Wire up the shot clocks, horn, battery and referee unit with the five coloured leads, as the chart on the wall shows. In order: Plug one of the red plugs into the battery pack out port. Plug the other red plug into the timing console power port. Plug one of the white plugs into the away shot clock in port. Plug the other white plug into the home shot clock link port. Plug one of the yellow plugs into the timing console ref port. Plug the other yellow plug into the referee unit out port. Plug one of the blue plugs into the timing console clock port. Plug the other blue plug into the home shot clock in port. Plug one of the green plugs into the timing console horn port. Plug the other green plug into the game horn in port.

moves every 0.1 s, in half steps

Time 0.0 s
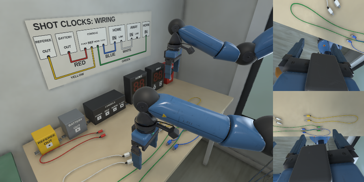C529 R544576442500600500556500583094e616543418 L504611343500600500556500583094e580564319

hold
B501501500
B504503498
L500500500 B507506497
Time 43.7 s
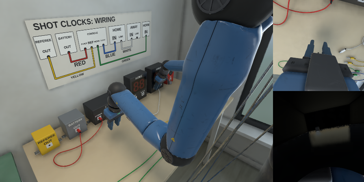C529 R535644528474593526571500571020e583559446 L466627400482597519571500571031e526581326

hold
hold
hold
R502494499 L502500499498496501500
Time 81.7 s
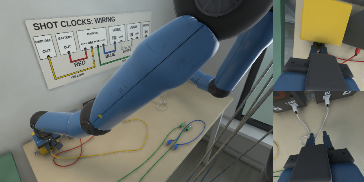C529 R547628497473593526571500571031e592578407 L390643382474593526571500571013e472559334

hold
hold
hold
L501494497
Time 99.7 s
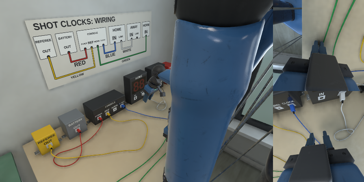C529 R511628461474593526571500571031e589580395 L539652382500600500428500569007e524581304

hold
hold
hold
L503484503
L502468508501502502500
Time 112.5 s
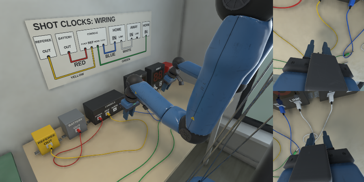C529 R547627495473593526571500571031e617580421 L486627420482597518571500571031e543581345

B500446500
B500450500
B500454500
B500461500
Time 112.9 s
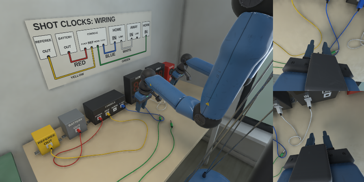C529 R563627511473593526571500571031e633580437 L502627437481597518571500571031e559581361

B500469500
B500478499
B500487500
hold
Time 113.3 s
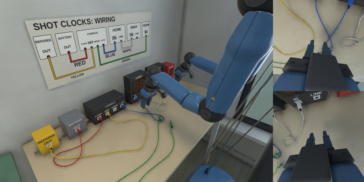C529 R569627517473593526571501571031e641580445 L508627442481597518571501571031e567581369

hold
hold
hold
hold
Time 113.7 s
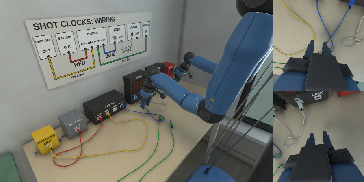C529 R568627516474593527571500571031e641580445 L507627442482597518571500571031e567581369

hold
hold
hold
hold
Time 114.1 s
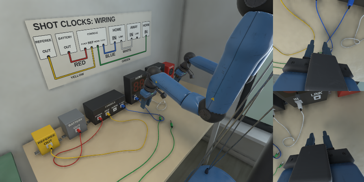C529 R568627516473593526571500571031e641580445 L507627442482597518571500571031e567581369

L508500493500506500500
L522502489503514501500
L543504478503526503500
L561506468506538504500
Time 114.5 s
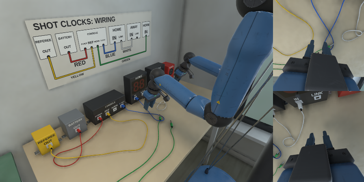C529 R568627516473593526571500571031e641580445 L514628438483596522581500559031e571581364

L575512459508546504500
L583520452507552502500
L587528451507556502500
L584532454507554502500
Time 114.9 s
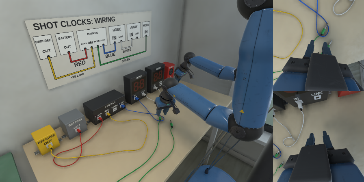C529 R568627516473593526571500571031e641580445 L533633428493594533598500522031e584580347

L575534459507546502500
L563530467506538500500
L545522477504528499500
L527514485502516499500
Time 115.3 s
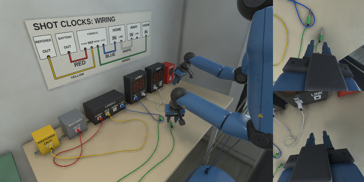C529 R568627516473593526571500571031e641580445 L545639421501593537600500496031e591577336

L512506492502508499500
hold
hold
L500508506
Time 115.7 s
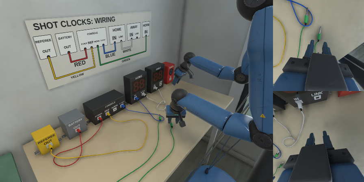C529 R568627516473593526571500571031e641580445 L546639421502593538600500494031e593577335

L501516510
L501528516
L503536522500498500500
L502538520
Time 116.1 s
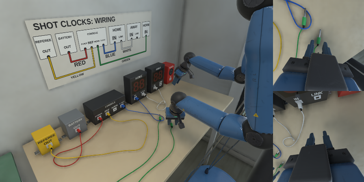C529 R568627516473593526571500571031e641580445 L547646425502593538600500495031e589578337

L502534512
L502524506
L502518499
L499510498
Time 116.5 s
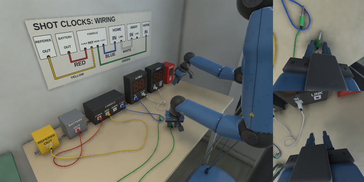C529 R568627516473593526571500571031e641580445 L547652426502593538600500495031e588578338

hold
hold
L500500500500500500469
hold
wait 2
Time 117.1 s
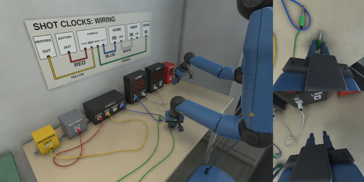C529 R568627516473593526571500571031e641580445 L547652426502593538600500495014e588578338

hold
hold
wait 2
L501486497
L496470495500498500500
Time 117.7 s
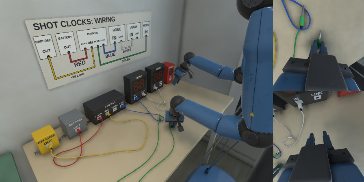C529 R568627516473593526571500571031e641580445 L547650426502593538600500495013e588578338

L480452504500490500500
L460438519500480500500
L437436539498470501500
L419442556497460499500
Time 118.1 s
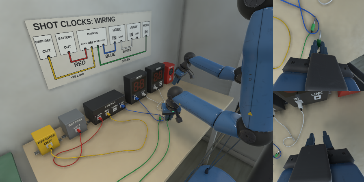C529 R568627516473593526571500571031e641580445 L538638430496593537600500510013e586579342

L409454563500454500500
L407466564500454500500
L405480564500452500500
L405492564501452502500
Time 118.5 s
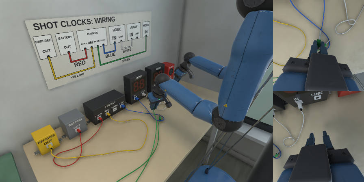C529 R568627516473593526571500571031e641580445 L517630444484593534590499544013e574582360

L412504560501456502500
L424510552500460500500
L447508538500472500500
L468506523501484502500
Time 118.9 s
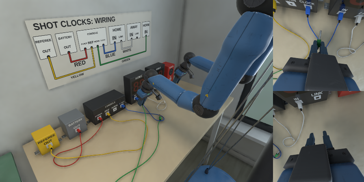C529 R568627516473593526571500571031e641580445 L500632456475593527573499568013e563579375

L486502509501492502500
hold
hold
L502500499
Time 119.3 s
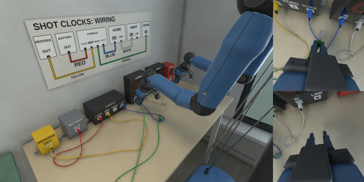C529 R568627516473593526571500571031e641580445 L499632457473593527570500571013e562579377

hold
L498502501
L490504495
L477508488
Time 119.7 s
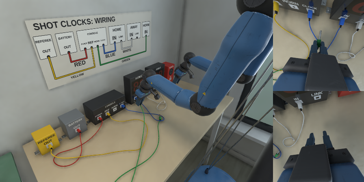C529 R568627516473593526571500571031e641580445 L498633457473593527570500571013e561579377

L455516479
L437524468
L428526465
L426526467
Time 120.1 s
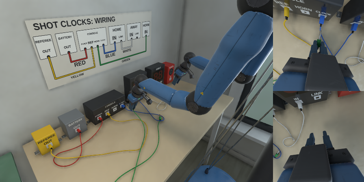C529 R568627516473593526571500571031e641580445 L485637450474593527571500571013e556578377

L432526472
L441522479
L454516496
L466510513
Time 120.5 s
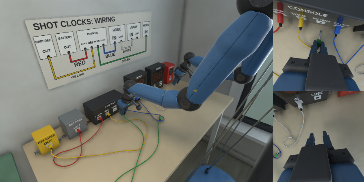C529 R568627516473593526571500571031e641580445 L472643446474593527571500571013e548575380

L475504521
L481500519
L484500516
L486500515
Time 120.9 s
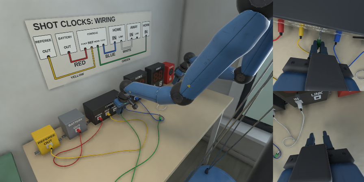C529 R568627516473593526571500571031e641580445 L467644450473593526570500571013e543572385

L485498518500502500500
L485498518
L482496521
L480498523
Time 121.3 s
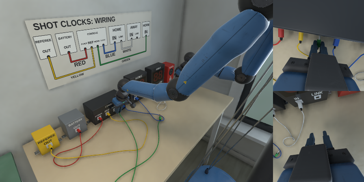C529 R569627516473593527571500571031e641580445 L464644453474593526571500571013e539568389

L476494524
L470492531
L471490528
L485492518
